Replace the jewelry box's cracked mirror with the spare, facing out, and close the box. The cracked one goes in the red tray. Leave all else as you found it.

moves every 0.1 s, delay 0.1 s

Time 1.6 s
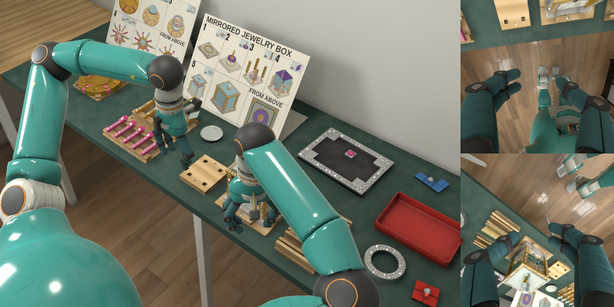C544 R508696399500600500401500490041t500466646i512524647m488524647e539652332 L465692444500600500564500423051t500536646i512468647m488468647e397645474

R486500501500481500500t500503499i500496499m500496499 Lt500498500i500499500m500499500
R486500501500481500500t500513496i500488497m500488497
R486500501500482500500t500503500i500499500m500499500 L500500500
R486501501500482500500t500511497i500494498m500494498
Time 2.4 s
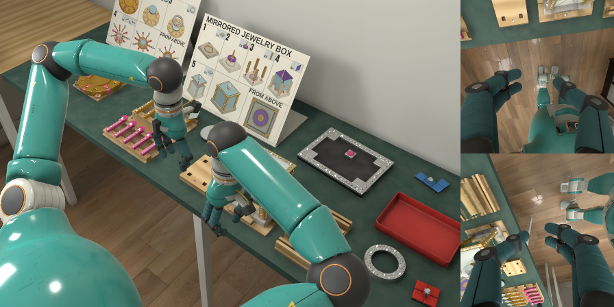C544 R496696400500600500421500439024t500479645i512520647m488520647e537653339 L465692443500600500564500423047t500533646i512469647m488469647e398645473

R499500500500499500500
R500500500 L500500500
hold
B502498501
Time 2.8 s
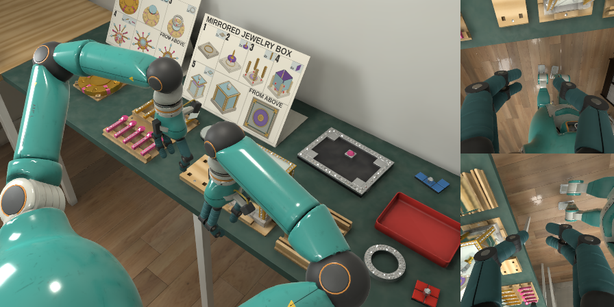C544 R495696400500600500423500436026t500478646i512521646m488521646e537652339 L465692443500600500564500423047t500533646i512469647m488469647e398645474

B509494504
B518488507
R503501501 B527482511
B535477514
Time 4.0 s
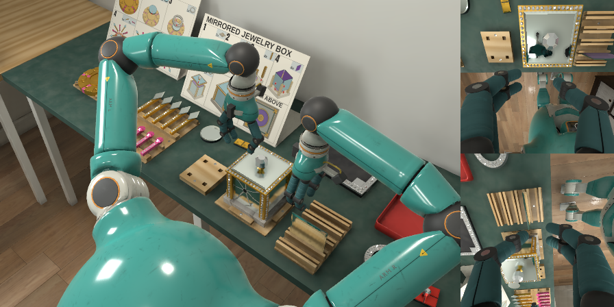C544 R542696419500600500432500427026t500478646i512521646m488521646e588652363 L507692458500600500573500432047t500533646i512469647m488469647e434645479

B536476515
B529480512
B521486508
B512492505
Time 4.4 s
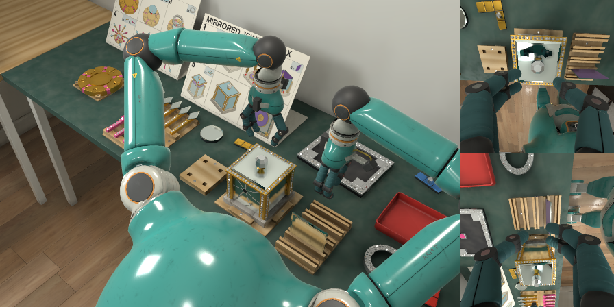C544 R557696426500600500435500424026t500478646i512521646m488521646e607652373 L520692464500600500576500435047t500533646i512469647m488469647e447645482

hold
hold
hold
hold
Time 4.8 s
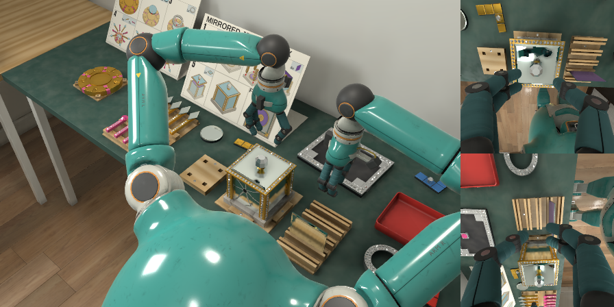C544 R557696427500600500435500424026t500478646i512521646m488521646e610652375 L520692464500600500577500436047t500533646i512469647m488469647e449645483

hold
hold
hold
L497513497t500497500i500502500m500502500
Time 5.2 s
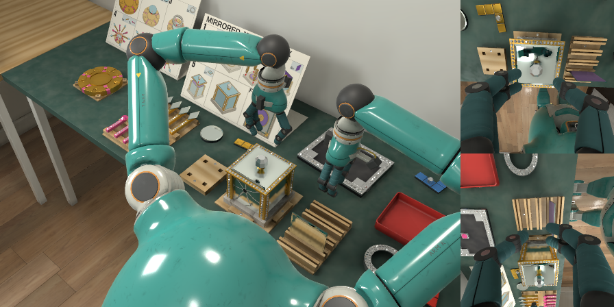C544 R558696427500600500435500424026t500478646i512521646m488521646e610652375 L521692464500600500577500436047t500533646i512469647m488469647e449645483

L495526495t500496500
L495531495t500489497i500508498m500508498
L496529495t500496499i500503500m500503500
L498524497t500502500i500500501m500500501
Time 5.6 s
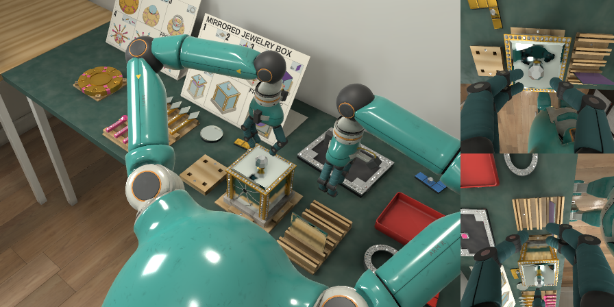C544 R558696427500600500435500424026t500478646i512521646m488521646e610652375 L519702462500600500576500435035t500526644i512473646m488473646e448648484

L499521499i500498501m500498501
L500520500t500503501e500503502
L500518500
L500511500
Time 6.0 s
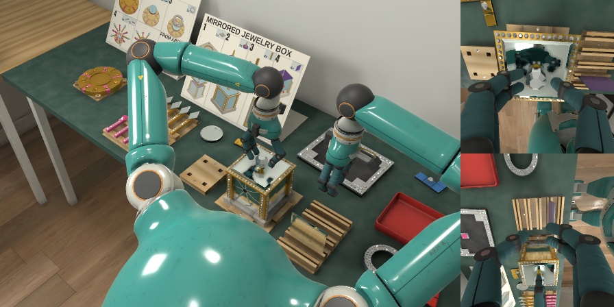C544 R558696427500600500435500424026t500478646i512521646m488521646e610652375 L519711462500600500576500436040t500529645i512472647m488472647e448651486

hold
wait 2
Lt500495500i500505500m500505500
hold
Lt500495500i500505500m500505500
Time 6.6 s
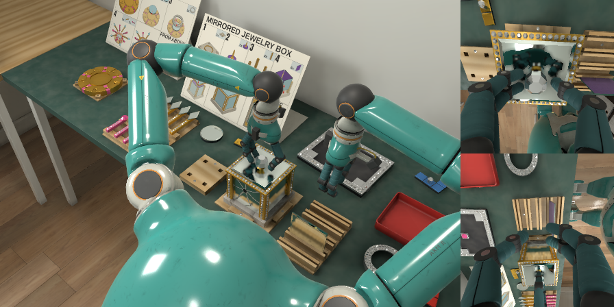C544 R558696427500600500435500424026t500478646i512521646m488521646e610652375 L518713462500600500576500436039t500528645i512473647m488473647e448652486

Lt500495500i500505500m500505500
Lt500495500i500505500m500505500
Lt500495500i500505500m500500499
Lt500495498i500504498m500505498
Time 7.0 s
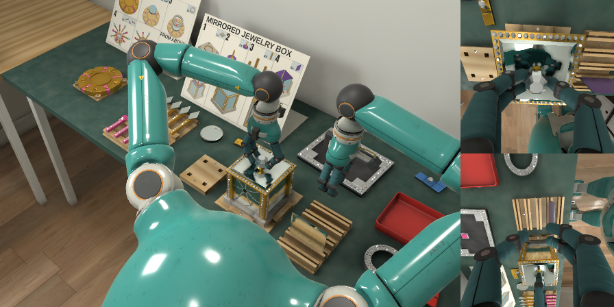C544 R558696427500600500435500424026t500478646i512521646m488521646e610652375 L518713462500600500576500436027t500522646i512479647m488478647e448652486

Lt500483493i500513495m500515495
Lt500477490i500518493m500520494
Lm500518494
Lt500478490i500517494m500518494
Lt500477490i500518494
Lt500477489i500518493m500519493
Lt500476489
Li500519493m500520493
L500497500
L500492500
L500483500
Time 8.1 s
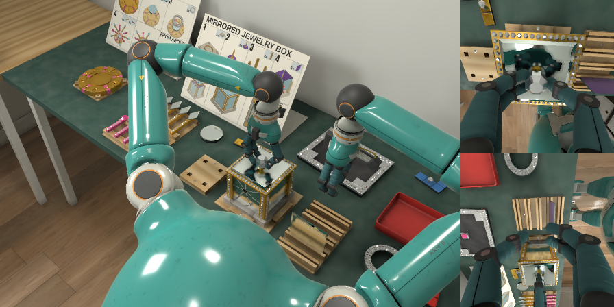C544 R558696427500600500435500424026t500478646i512521646m488521646e610652375 L518713462500600500576500436023t500520645i512481646m488480646e448652486

L499474501t500475488i500520492m500521492
R490502505 L491474506t500472486i500522491m500523491
R472505514 L479481517t500470484i500524490m500525490
R458506521 L468491527
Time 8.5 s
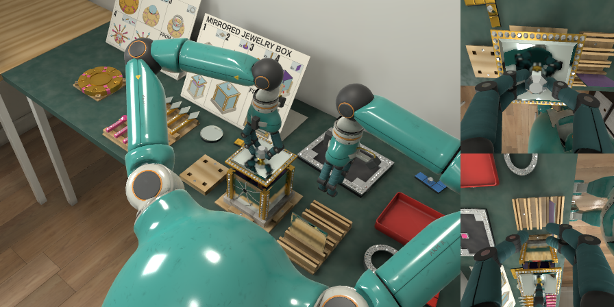C544 R557696428500600500435500424026t500478646i512521646m488521646e609652376 L517704463500600500576500435022t500520645i512481646m488480646e446650485

R454507524e469495535 L461496532
R455507523e466495533 L460498533
R455507522e465499532 L460498533
R455508522e463500530 L460498534
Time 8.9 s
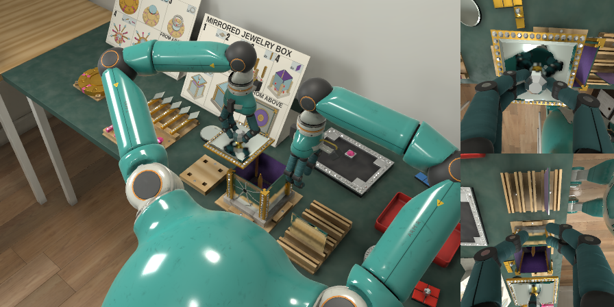C544 R538699437500600500435500424026t500478646i512521646m488521646e596651391 L502702476500600500576499436022t500519644i512481646m488480646e429656483

R455508522500499500500e461500527 L460498534
R455507522e460502525 L460498533
R456507522e458503523 L460498533
R466505517 L469499526
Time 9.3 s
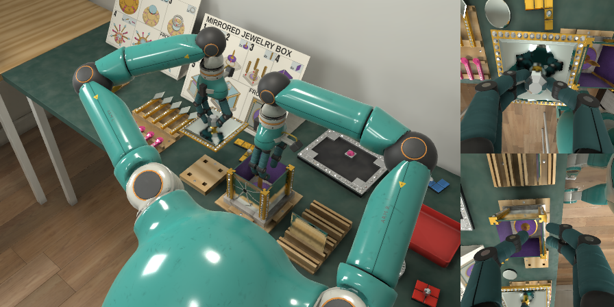C544 R516703448500600499436500423026t500478646i512521646m488521646e574651406 L482701492500600500576499436022t500519644i512481646m488480646e411664476

R484503508 L485499512
L498499502
hold
R500500500
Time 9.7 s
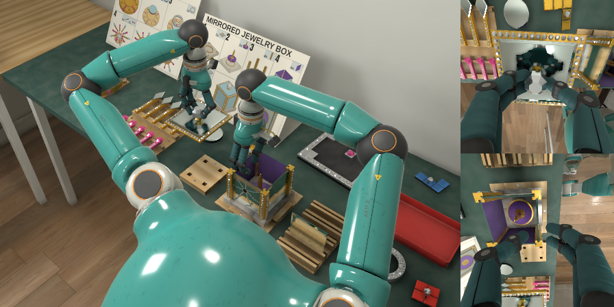C544 R510704451501600500436500423026t500478646i512521646m488521646e570652408 L476701497500600500577500436022t500519644i512481646m488480646e409666475

hold
R499502500t500504500i500496500m500496500 L500499500
R500512500t500504498i500497499m500497499
R499522501t500514495i500490497m500490497
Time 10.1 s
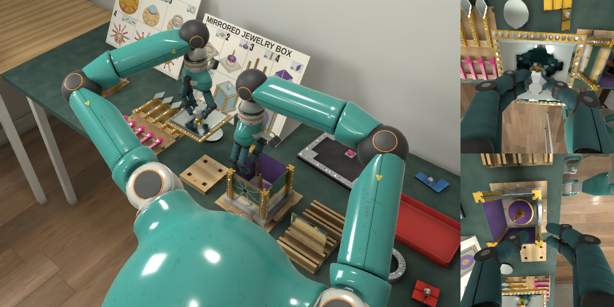C544 R509705451500600500436500423022t500480646i512519646m488519646e570653409 L476701497500600500576500436022t500519644i512481646m488480646e409665475

R499527501500501501500t500503499i500498499m500498499
R498525501t500509497i500493498m500493498e503510503
R500522501t500498502i500501501m500501501
R499518500t500505499i500496499m500496499
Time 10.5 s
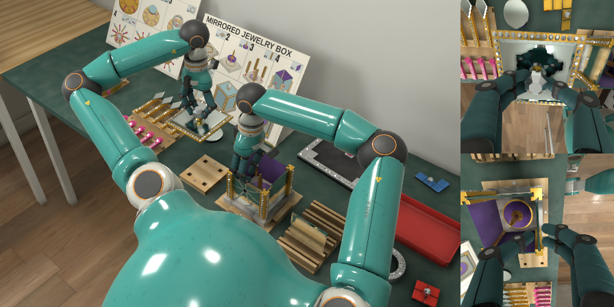C544 R509715452499600500435499424009t500488643i512514645m488514645e571657410 L476701497500600500576500436022t500519644i512481646m488480646e409666475

R500517500t500493503i500504502m500504502
R500516500
R500510499
hold
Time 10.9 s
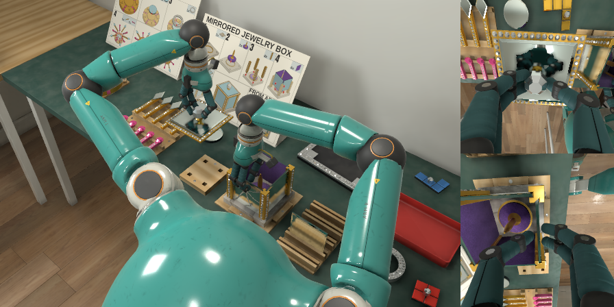C544 R509722452499600500435499424013t500485645i512515646m488515646e572661411 L476701497500600500577500436022t500519644i512481646m488480646e409666475

hold
Rt500504500i500496500m500496500
Rt500505500
Rt500505500i500495500m500495500
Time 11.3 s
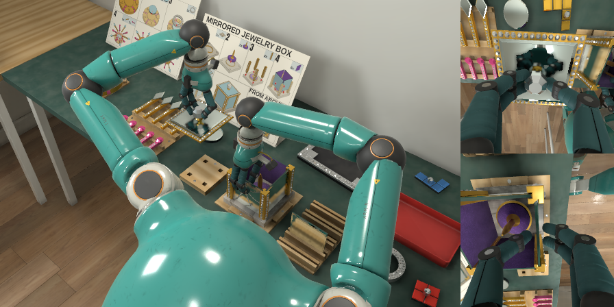C544 R509723452499600500435500424011t500486645i512514646m488514646e572661412 L476701497500600500577500436022t500519644i512481646m488480646e409666475

Rt500505500i500495500m500495500
Rt500505500i500495500m500495500
Rt500505500i500495500m500495500
Rt500505500i500498500m500498500
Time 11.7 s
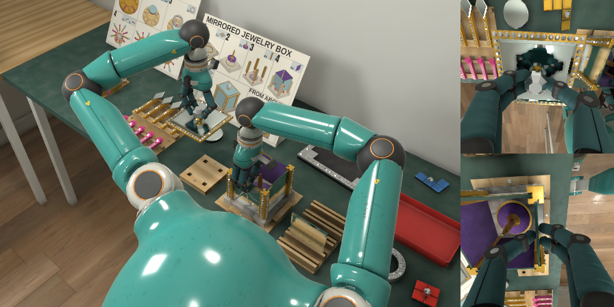C544 R509723452499600500435500424002t500491646i512509647m488509647e572661411 L476701497500600500577500436022t500519644i512481646m488480646e409666475

Rt500510495i500492496m500492496
Rt500521487i500483491m500483491
Rt500529479i500476486m500476486
Rt500528481i500477487m500477487
Ri500476487m500476487
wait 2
R500496500
R500490500
